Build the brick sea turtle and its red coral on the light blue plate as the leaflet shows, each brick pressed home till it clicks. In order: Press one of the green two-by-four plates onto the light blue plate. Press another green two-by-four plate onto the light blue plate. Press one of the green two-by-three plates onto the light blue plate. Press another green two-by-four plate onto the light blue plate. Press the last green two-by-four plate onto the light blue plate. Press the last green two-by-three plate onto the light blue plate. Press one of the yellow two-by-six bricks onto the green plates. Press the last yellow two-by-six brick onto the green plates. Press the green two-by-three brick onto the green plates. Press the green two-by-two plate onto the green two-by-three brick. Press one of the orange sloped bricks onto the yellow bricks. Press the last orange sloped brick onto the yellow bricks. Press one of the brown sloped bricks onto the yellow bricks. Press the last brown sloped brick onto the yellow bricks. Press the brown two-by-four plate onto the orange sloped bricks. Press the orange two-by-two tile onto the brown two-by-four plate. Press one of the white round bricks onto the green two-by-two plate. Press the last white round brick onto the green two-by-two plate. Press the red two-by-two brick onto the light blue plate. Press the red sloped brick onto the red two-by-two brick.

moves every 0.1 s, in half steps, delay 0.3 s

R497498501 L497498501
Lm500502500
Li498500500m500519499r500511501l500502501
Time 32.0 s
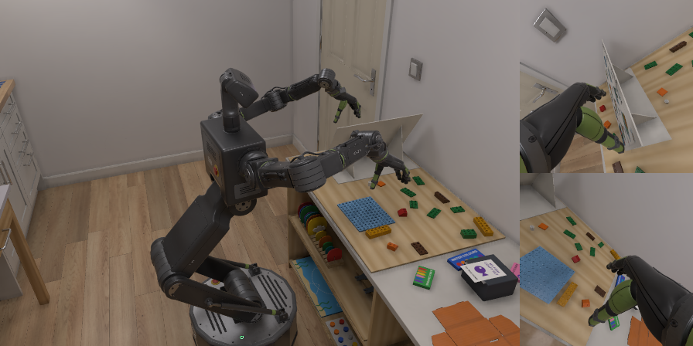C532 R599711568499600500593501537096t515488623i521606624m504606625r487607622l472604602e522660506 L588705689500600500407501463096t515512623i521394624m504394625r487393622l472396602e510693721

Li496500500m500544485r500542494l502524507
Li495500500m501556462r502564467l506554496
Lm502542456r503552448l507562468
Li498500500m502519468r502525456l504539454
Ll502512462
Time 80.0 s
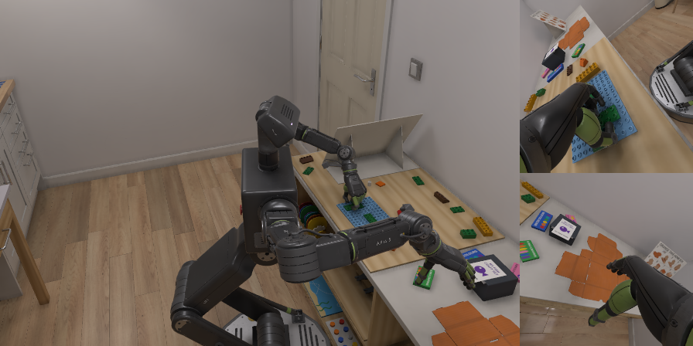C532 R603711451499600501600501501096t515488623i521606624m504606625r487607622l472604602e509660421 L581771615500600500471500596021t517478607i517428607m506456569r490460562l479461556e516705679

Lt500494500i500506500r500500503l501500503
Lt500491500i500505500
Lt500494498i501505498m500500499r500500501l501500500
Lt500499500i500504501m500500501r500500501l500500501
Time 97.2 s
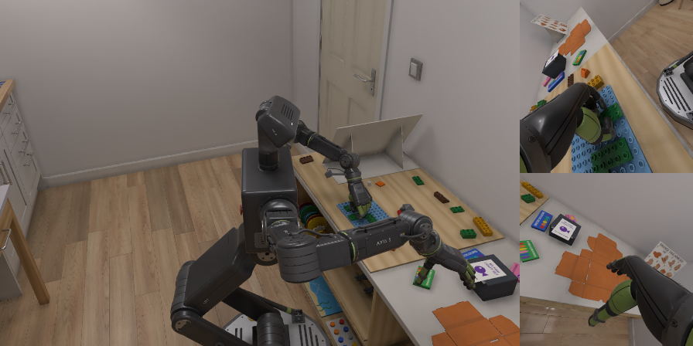C532 R604711451499600501600501501096t515488623i521606624m504606625r487607622l472604602e509660421 L583771599501600500471500596006t517468606i518437607m507456574r490460566l479461560e526711675

L500500500t501498498i501505498m500500499r500500499l500500499
L500508500t501489495i502512494m500500497r500500497l500500497
L500518500t500498499i500502499m500499500r500500499l501500500
L499524502t499502502i499496502r500500501l500500501
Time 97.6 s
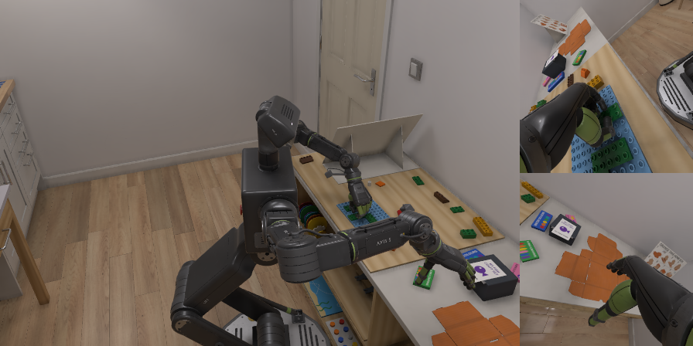C532 R604711451499600501600501501096t515488623i521606624m504606625r487607622l472604602e509660421 L583771599501600500471500596003t518467606i518440607m507457574r490460566l479461560e526711675

L499526502t499506503i498492505
L499528504t499506504i498491505
L499528504t499507505i498490507
L497530503t499508506i498488508
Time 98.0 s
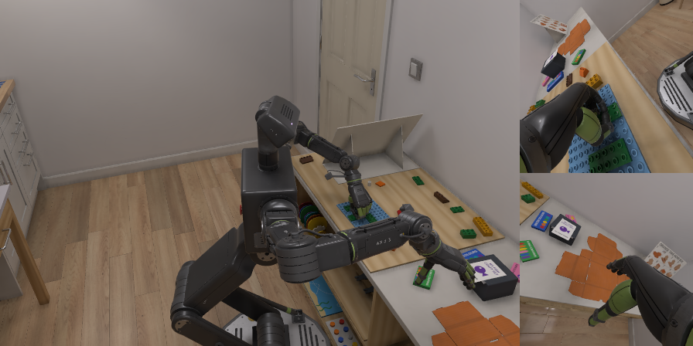C532 R603711451499600501600501501096t515488623i521606624m504606625r487607622l472604602e509660421 L584774599502600499471501596000t518462602i520446603m507456574r490460566l479461559e526712675

Lt498509507i497487509
L496532505t498509508i497485510
Lt500505504i499495505
Lt501501502i500500502m500501498r500500498l501500499
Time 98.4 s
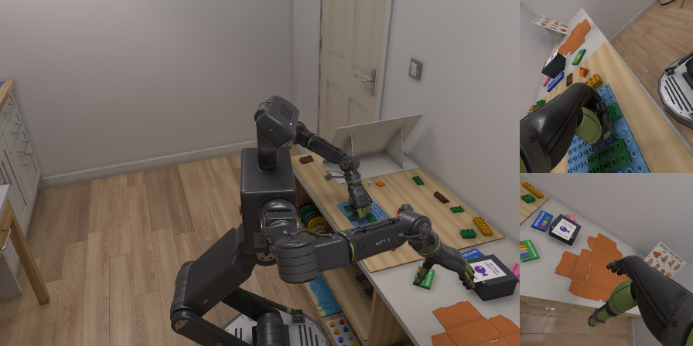C532 R603711451499600501600501501096t515488623i521606624m504606625r487607622l472604602e509660421 L584774599502600499471502596000t518463602i519444604m507456574r490460566l478461560e526712675

Lt501497501i500504501m500500497r500500497l501500497
L497526508t501495500i500505500r500500498l501500498
L497502509t500500502i499501502m500500499
L497474509t500508504i499493504m500500502r500500501l500500501
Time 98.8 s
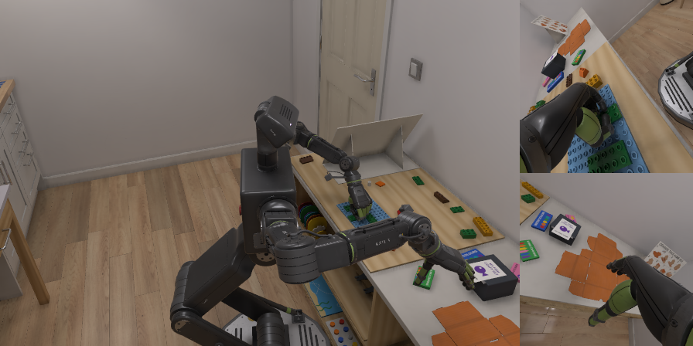C532 R603711451499600501600501501096t515488623i521606624m504606625r487607622l472604602e509660421 L584774598502600499471501596000t518463601i519443603m507456573r490460565l479461559e527712675

L500454506t499514505i498486505r500500502l500500502
L497448503t499512504i498487503
L490446511498496499500t500508502m500500501
L478444526500490500500t500504500
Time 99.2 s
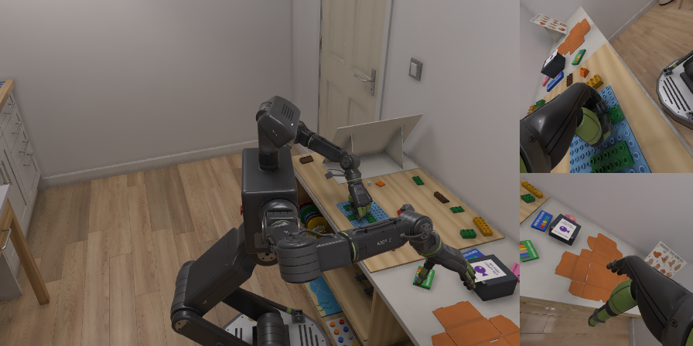C532 R604711451499600501600501501096t515488623i521606624m504606625r487607622l472604602e509660421 L584770599501600500471500596006t518468605i518438607m507456573r490460565l479461558e526710675

L458460553500478500500
L440484575500468500500
L434498581500464500500
L438502576500466500500
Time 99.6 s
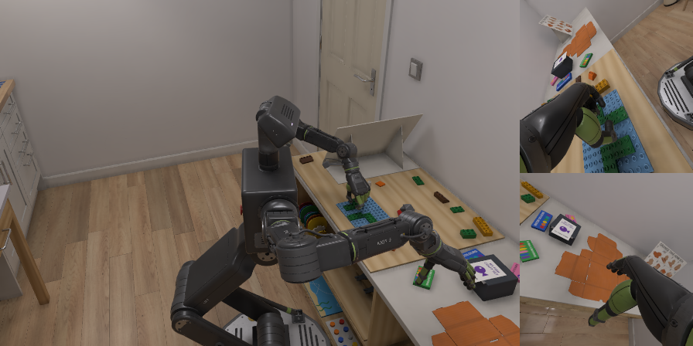C532 R604711451499600501600501501096t515488623i521606624m504606625r487607622l472604602e509660421 L579759605501600500463500593017t517476607i517430608m507456574r490460566l479461559e516703679

L453510556500476500500
L471518536500484500500
L487516519
hold
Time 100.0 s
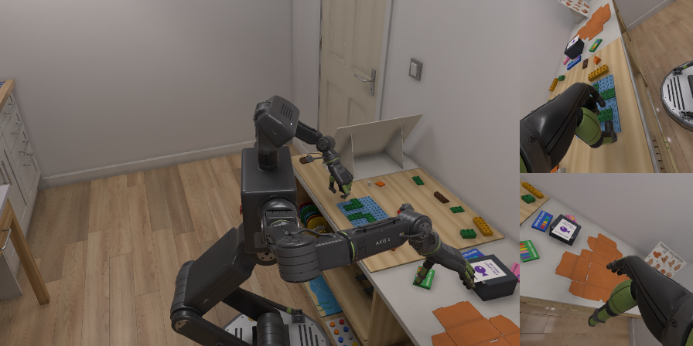C532 R603711451499600501600501501096t515488623i521606624m504606625r487607622l472604602e509660421 L566760621502600500443501582018t517476606i517430608m507456574r490460566l479461559e494689680

hold
hold
hold
hold
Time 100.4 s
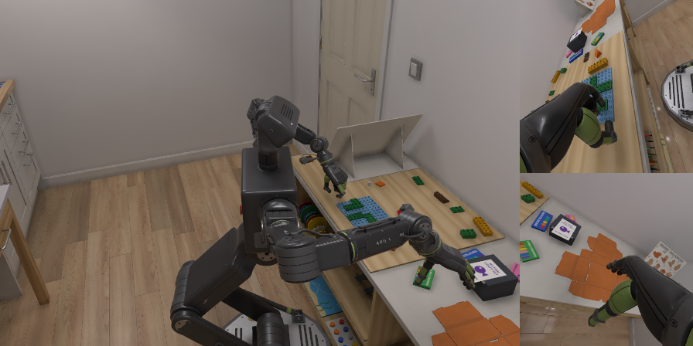C532 R603711451499600501600501501096t515488623i521606624m504606625r487607622l472604602e509660421 L565762623501600500440501580018t517476606i517430608m507456574r490460566l479461559e491687679

hold
L503500499
hold
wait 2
B500500497
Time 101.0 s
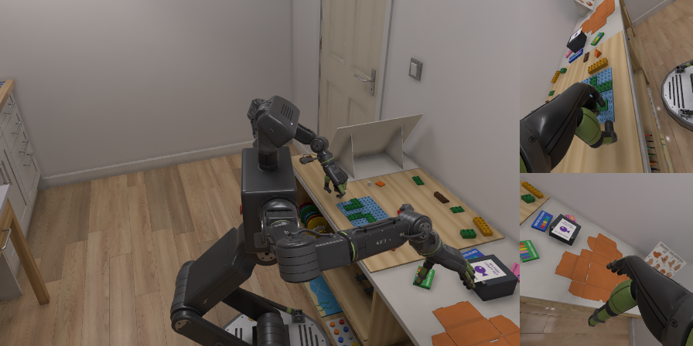C532 R603711451499600501600501501096t515488623i521606624m504606625r487607622l472604602e509660421 L565762623501600500440501580018t517476606i517430608m507456574r490460566l479461559e492687679

B500500489
B501499478
B501498466
B502498456
B502498446
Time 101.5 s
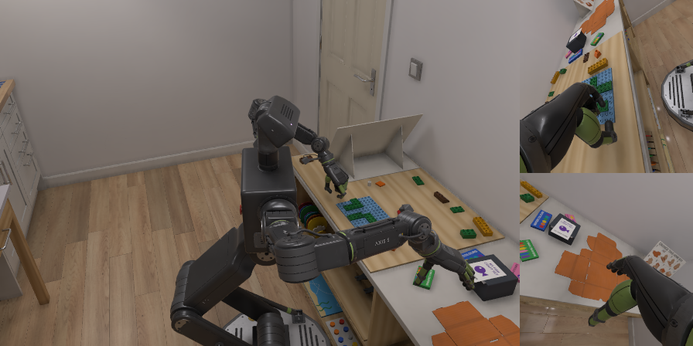C532 R601711449499600501600501499096t515488623i521606624m504606625r487607622l472604602e505660421 L567762621501600500442501581018t517476606i517430608m507456574r490460566l479461559e496687679

B502498437
B502497430
B503497426
B503497423
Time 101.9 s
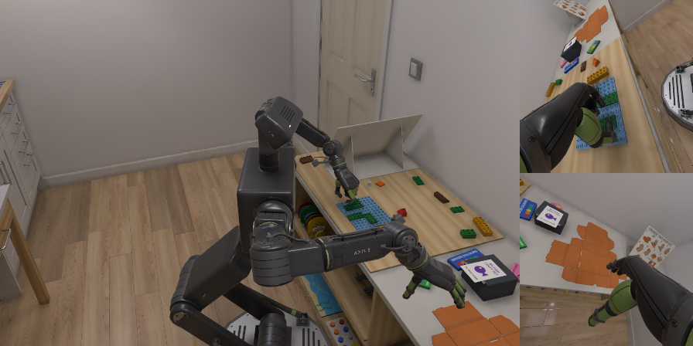C532 R588711434499600501599501485096t515488623i521606624m504606625r487607622l472604602e487660419 L577762609501600500454501589018t517476606i517430608m507456574r490460566l479461559e517687676

B503497421
B502496421
B502496424
B502497428
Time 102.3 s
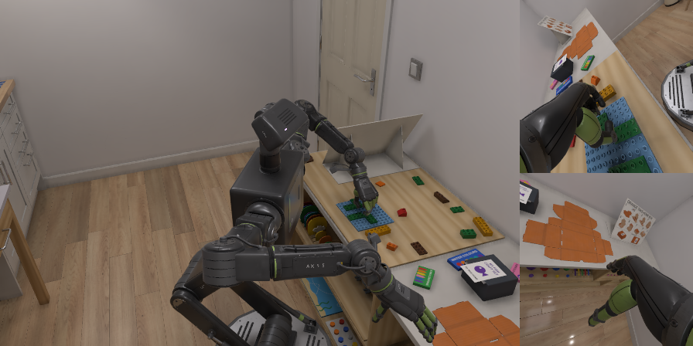C532 R561711414499600501593501463096t515488623i521606624m504606625r487607622l472604602e459660422 L590762587501600499475501597018t517476606i517430608m507456574r490460566l479461559e547688666

B503498433
B502498441
B502498449
B502498459
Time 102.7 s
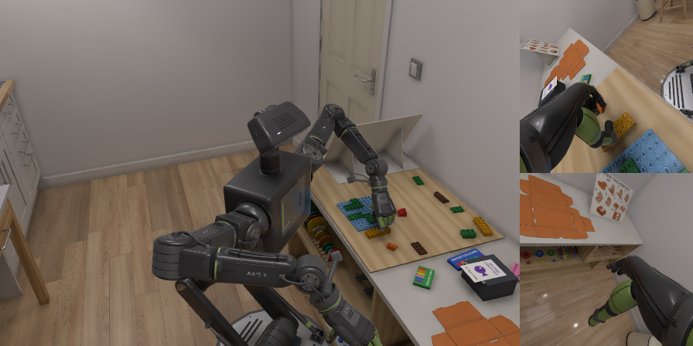C532 R531711400500600501582501443096t515488623i521606624m504606625r487607622l472604602e434660431 L598762563501600499497501600018t517476606i517430608m507456574r490460566l479461559e573688649

B501499470
B500499482
hold
hold
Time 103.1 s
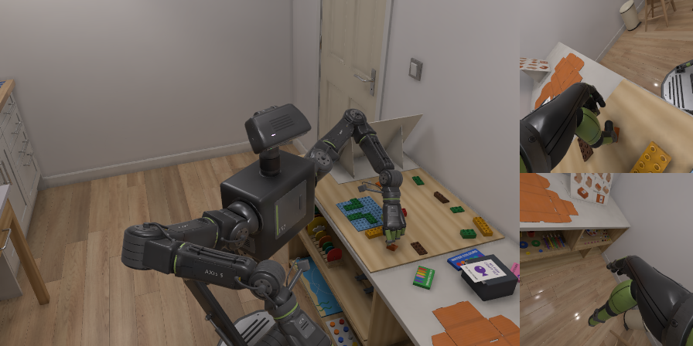C532 R510711395500600501573501432096t515488623i521606624m504606625r487607622l472604602e420660438 L600762547501600499511501599018t517476606i517430608m507456574r490460566l479461559e586688637

hold
hold
hold
L500492500
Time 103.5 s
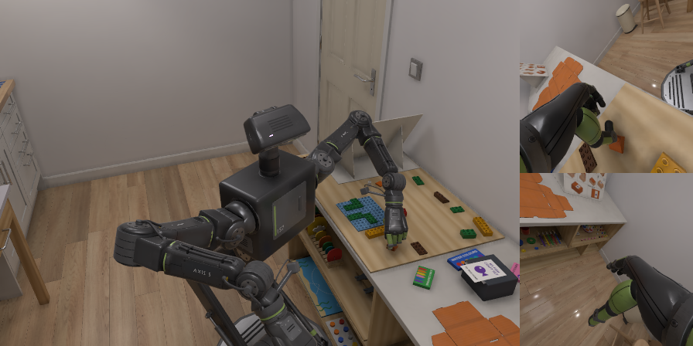C532 R507711395500600501572501431096t515488623i521606624m504606625r487607622l472604602e419660439 L600762545501600499513501599018t517476606i517430608m507456574r490460566l479461559e587687636

L500458500
L503420503500498500500
L507396509500488500500
L516388520500474500500
